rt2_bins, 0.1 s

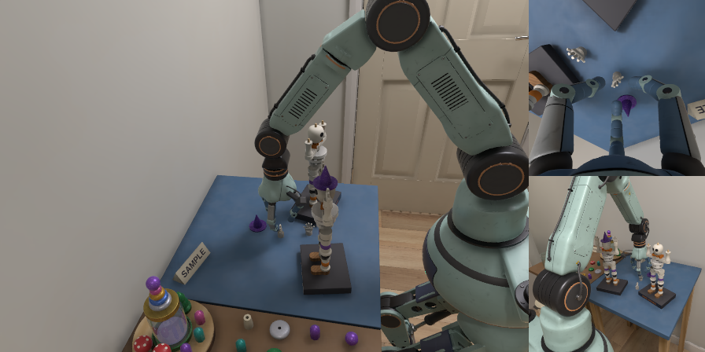R 427 15 862, 0 0 -100, 93 36 0, 40, tips 0 -28 147, 24 14 147, -24 14 147. Base. Camera 241 736 1549, 23 -78 -59, -97 -23 -8

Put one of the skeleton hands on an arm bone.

0 129 128 121 128 128 130 184 128 128 128 128 128 128 128 128 128 128 128 128
